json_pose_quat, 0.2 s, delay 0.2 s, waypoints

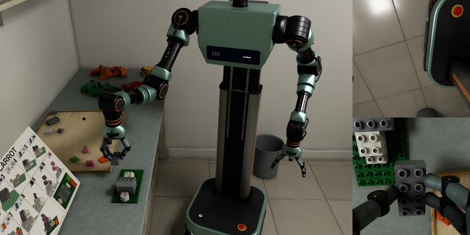R 577 -336 898, 1 -3 -100, 34 -94 3, 25, tips 0 -22 145, 12 21 146, -12 21 147. L 67 300 638, -1 0 -100, 0 -100 0, 126, tips 0 75 145, 12 -74 147, -12 -74 147. Base. Camera 1501 314 1681, -81 -34 -49, -38 92 -2
{"right": {"position": [0.577, -0.336, 0.898], "rotation": [0.014, 0.985, 0.173, 0.001], "gripper": 0.025, "thumb": [0.000, -0.022, 0.145], "index": [0.012, 0.021, 0.146], "middle": [-0.012, 0.021, 0.147]}, "left": {"position": [0.067, 0.300, 0.638], "rotation": [0.001, 1.000, -0.002, -0.003], "gripper": 0.126, "thumb": [0.000, 0.075, 0.145], "index": [0.012, -0.074, 0.147], "middle": [-0.012, -0.074, 0.147]}, "base": [0.000, 0.000, 0.000]}

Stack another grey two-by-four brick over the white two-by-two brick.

{"right": {"position": [0.604, -0.292, 0.899], "rotation": [0.017, 0.985, 0.171, 0.002], "gripper": 0.012, "thumb": [0.000, 0.004, 0.133], "index": [0.012, 0.001, 0.138], "middle": [-0.012, -0.001, 0.139]}, "left": {"rotation": [0.000, 1.000, -0.001, -0.002]}, "base": [0.001, 0.000, 0.000]}
